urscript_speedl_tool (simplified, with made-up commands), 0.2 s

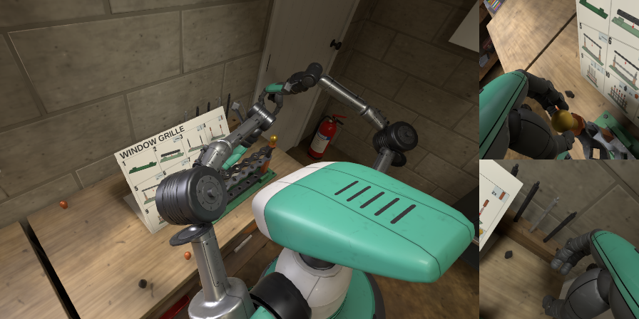R 190 542 802, -3 100 0, -72 -2 69, 35, tips 15 22 124, 24 72 125, 6 72 125, -10 40 66, -21 39 59. L 22 591 507, 1 100 -1, 85 0 53, 24, tips 15 -28 124, 24 -67 125, 6 -67 125, -10 -40 66, -21 -39 60. Base. Camera 815, 11 71 69, 99 -15 0

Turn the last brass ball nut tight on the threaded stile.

right: speedl(in_tool([0.000, 0.000, 0.000, 0.00, 0.00, 0.00]), a=5)
right: rq_move(162)
right: set_thumb([0.000, 0.000, 0.000])
right: set_index([0.000, 0.000, 0.000])
right: set_middle([0.000, 0.000, 0.000])
right: set_ring([0.000, 0.000, 0.000])
right: set_little([0.000, 0.000, 0.000])
left: speedl(in_tool([0.000, 0.001, -0.002, -0.03, -0.02, 2.00]), a=5)
left: rq_move(209)
left: set_thumb([0.004, -0.029, -0.008])
left: set_index([-0.002, 0.023, -0.006])
left: set_middle([0.000, 0.022, -0.006])
left: set_ring([0.000, 0.000, 0.000])
left: set_little([0.000, 0.000, 0.000])
set_base([0.000, 0.000, 0.00])
